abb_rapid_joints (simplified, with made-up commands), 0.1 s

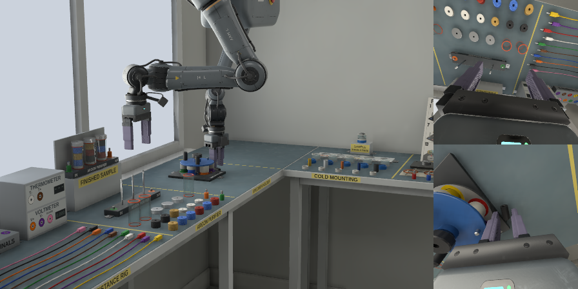R joints 48 47 -124 86 -22 -24 -35, 243 -332 36, 0 -1 -100, -38 -93 0, 27. L joints -34 -8 16 130 29 -95 -46, 200 350 247, 0 0 -100, 0 100 0, 94. Torso joints 708. Base. Camera -930 2206 662, 41 -89 -19, -91 -42 -1
T_ROB_R: MoveAbsJ [47.9,47.0,-124.3,85.9,-21.6,-23.8,-34.8], v10, fine, tool0;
T_ROB_R: g_MoveTo 26.8;
T_ROB_L: MoveAbsJ [-34.4,-7.7,15.7,129.8,29.1,-95.4,-46.2], v10, fine, tool0;
T_ROB_L: g_MoveTo 94.0;
Set_torso [708.2];
Set_base [0.0,0.0,0.0];

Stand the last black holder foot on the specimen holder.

T_ROB_R: MoveAbsJ [46.7,45.8,-124.2,83.7,-20.7,-23.0,-35.0], v100, fine, tool0;
Set_base [-0.2,-0.1,0.0];
